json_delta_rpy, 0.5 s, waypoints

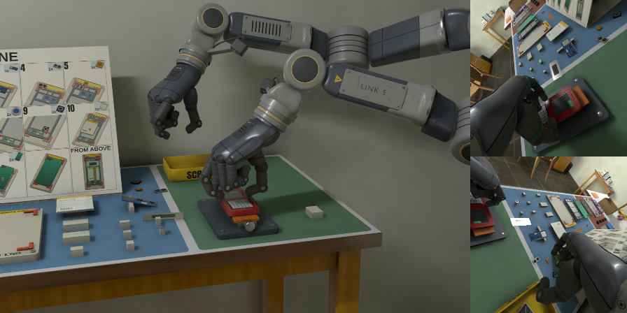R 685 -259 99, 0 0 -100, 73 68 0, 29, tips 16 16 107, 16 77 108, 6 43 74, -10 40 66, -22 39 59. L 596 -68 36, -1 0 -100, -99 -15 1, 21, tips 16 -22 109, 16 -73 111, 6 -43 73, -10 -40 65, -22 -39 58. Camera 704 916 375, -10 -96 -26, -99 11 -1

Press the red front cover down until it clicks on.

{"right": {"position": {"x": -1.8, "y": -0.1, "z": 2.0}, "rotation": {"roll": 0.0, "pitch": -0.1, "yaw": 0.0}, "grip": 0.31, "thumb": {"thumb_x": -0.1, "thumb_y": -0.3, "thumb_z": -0.2}, "index": {"index_x": -0.2, "index_y": 0.1, "index_z": 0.0}, "middle": {"middle_x": 0.0, "middle_y": 0.1, "middle_z": -0.7}, "ring": {"ring_x": 0.0, "ring_y": 0.1, "ring_z": -0.2}, "little": {"little_x": 0.2, "little_y": 0.0, "little_z": 0.0}}, "left": {"position": {"x": -45.3, "y": 35.4, "z": 51.9}, "rotation": {"roll": 0.1, "pitch": -0.5, "yaw": -3.7}, "grip": 0.38, "thumb": {"thumb_x": -1.5, "thumb_y": 11.6, "thumb_z": 5.2}, "index": {"index_x": -1.7, "index_y": -9.9, "index_z": 3.3}, "middle": {"middle_x": 0.0, "middle_y": -0.1, "middle_z": 1.4}, "ring": {"ring_x": 0.0, "ring_y": -0.1, "ring_z": 0.9}, "little": {"little_x": 0.1, "little_y": 0.0, "little_z": 0.8}}}
